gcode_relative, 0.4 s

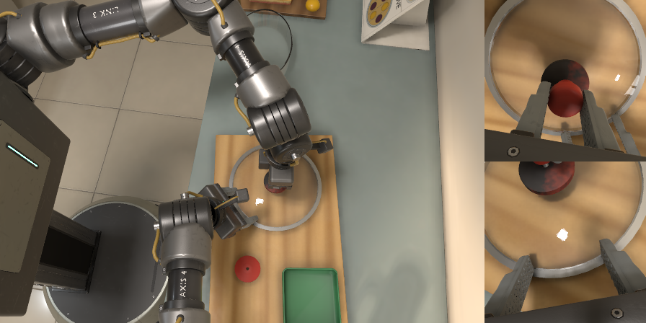R 503 90 37, 45 37 -81, 63 -77 0, 72. L 579 151 88, -1 0 -100, 2 -100 0, 32. Base. Camera 530 -146 909, -4 37 -93, 100 7 -1

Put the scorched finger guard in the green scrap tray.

T1 G91 G1 X6.0 Y5.7 Z26.1 A0.0 B0.0 C0.0 S77.7
T2 G91 G1 X-1.1 Y32.4 Z19.3 A0.0 B0.0 C0.0 S18.1
